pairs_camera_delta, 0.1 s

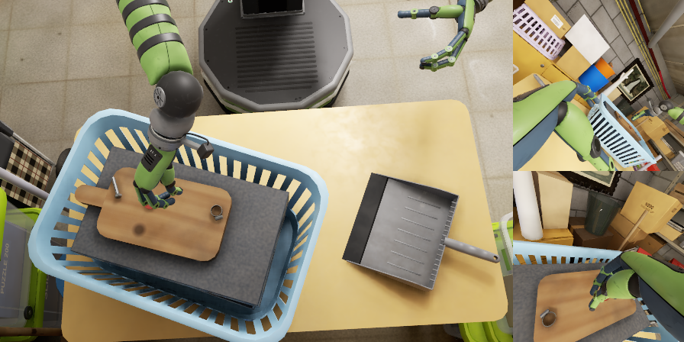R -167 44 988, 15 41 90, -77 62 -15, 8, tips 15 31 146, 24 54 144, 6 54 144. L 345 -292 1079, -95 30 9, -24 -88 42, 118, tips 15 27 141, 23 -110 144, 6 -110 144. Camera 1242, -5 -31 -95

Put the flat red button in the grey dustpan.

R: position x=-17 y=-1 z=+3 rotation rx=+1.4 ry=-1.1 rz=+0.8 grip=+37 thumb thumb_x=+0 thumb_y=-21 thumb_z=+0 index index_x=+0 index_y=+18 index_z=+0 middle middle_x=+0 middle_y=+15 middle_z=+0 | L: position x=+0 y=+0 z=+0 rotation rx=+0.0 ry=+0.0 rz=+0.0
